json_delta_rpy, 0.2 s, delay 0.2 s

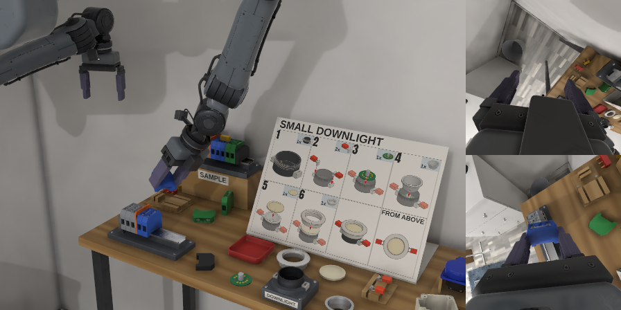R 158 -330 155, 9 57 -82, 81 -52 -27, 55. L 460 -55 268, 0 0 -100, 0 -100 0, 94. Base. Camera -1054 -744 707, 91 19 -36, 20 -98 0

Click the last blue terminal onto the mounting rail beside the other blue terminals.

{"right": {"position": {"x": -15.4, "y": -4.6, "z": -24.8}, "rotation": {"roll": 8.5, "pitch": -11.3, "yaw": 1.9}, "grip": 0.48}}
